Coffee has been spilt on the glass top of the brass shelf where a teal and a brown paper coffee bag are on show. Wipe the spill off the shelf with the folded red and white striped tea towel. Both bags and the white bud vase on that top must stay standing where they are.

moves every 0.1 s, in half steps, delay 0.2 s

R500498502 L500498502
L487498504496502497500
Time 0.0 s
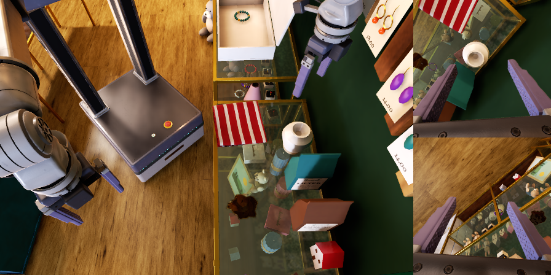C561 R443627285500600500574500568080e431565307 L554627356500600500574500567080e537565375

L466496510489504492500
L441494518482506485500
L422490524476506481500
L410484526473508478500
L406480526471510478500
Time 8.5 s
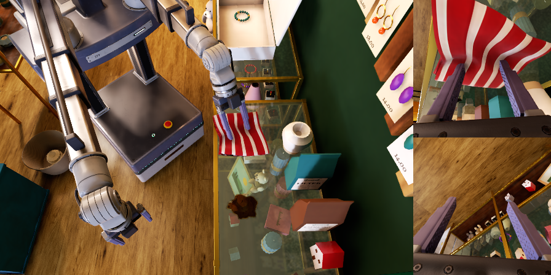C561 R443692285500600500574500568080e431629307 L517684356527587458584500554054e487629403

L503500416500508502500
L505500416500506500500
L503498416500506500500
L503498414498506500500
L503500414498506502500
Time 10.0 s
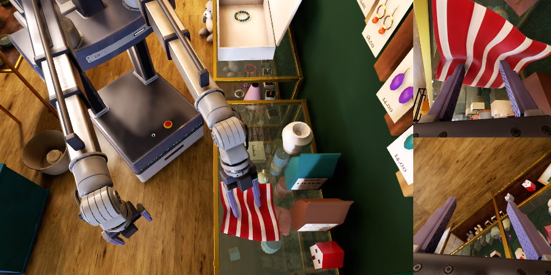C561 R443692285500600500574500568080e431629307 L518684295521587455591499541054e496629347

L480500544
L489500567500498502500
L497500580500496500500
L503500585500496500500
L505500583502494500500
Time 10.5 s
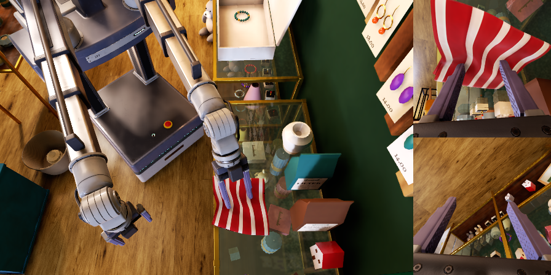C561 R443692285500600500574500568080e431629307 L514684304520586454591500541054e491629354

L503500583502494502500
L503500583502494502500
L505500585502494500500
L505500583502494500500
L505500583502494500500
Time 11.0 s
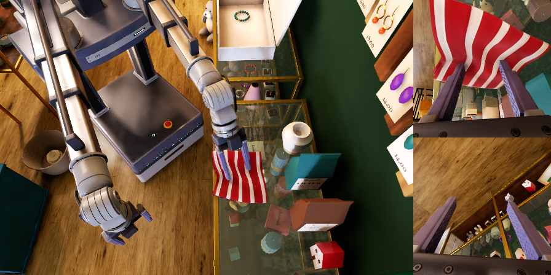C561 R443692285500600500574500568080e431629307 L514684324522586455589500545054e489629373

L505500585502492500500
L505500585502492500500
L505500583502492500500
L505500585502492500500
L505500583502492502500
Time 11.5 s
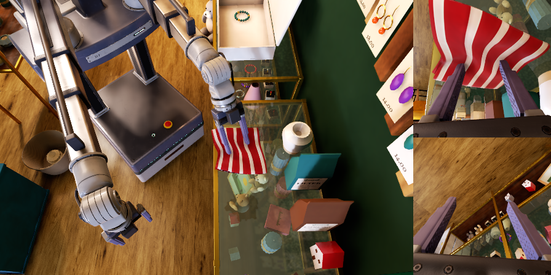C561 R443692285500600500574500568080e431629307 L515684345525586456587500550054e487629392

L505500581502492502526
L503500567502492500500
L503500553502494500500
L502500529
hold
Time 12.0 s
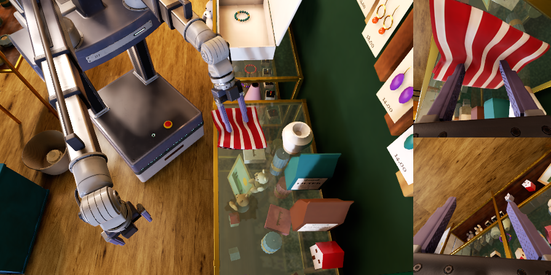C561 R443692285500600500574500568080e431629307 L516684363528586458583500555054e485629410

L501500504
hold
hold
hold
hold
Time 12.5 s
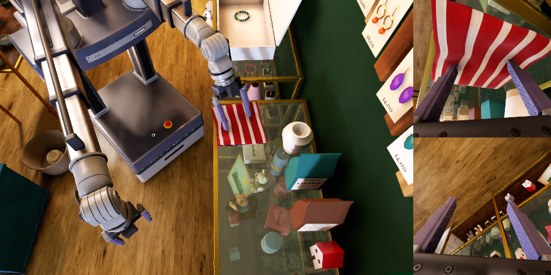C561 R443692285500600500574500568080e431629307 L516684366528586458583500556079e485629413

R500494500 L500496502
R500482500e500484500 L500484502e500484498
R500466500e500468500 L500466500e500468498
R500450502e500458500 L500450500e498458502
R500438502e500452500 L500440500e495452505
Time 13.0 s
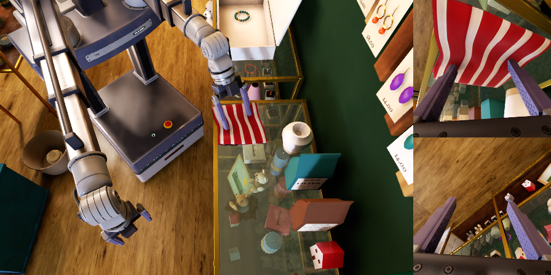C561 R443690285500600500574500568080e431628307 L516682366528587459583500556080e485628413

R500438502e500454500 L500438502e495454507
R502440500e500454500 L500442502e497454504
R500442500e500454500 L500446502e500454500
R500450500e500454500 L502454500e503454494
R500466502e500468500 L502470500e503468494
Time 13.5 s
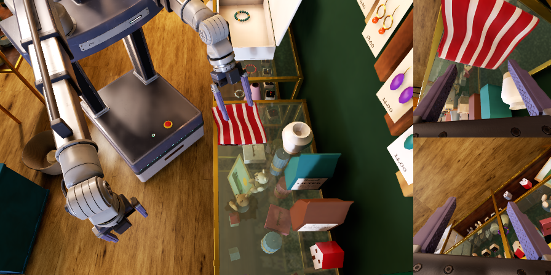C561 R443678285500600500574500568080e431616307 L516669366529586458583500556080e484616414

L500486500
hold
hold
hold
hold
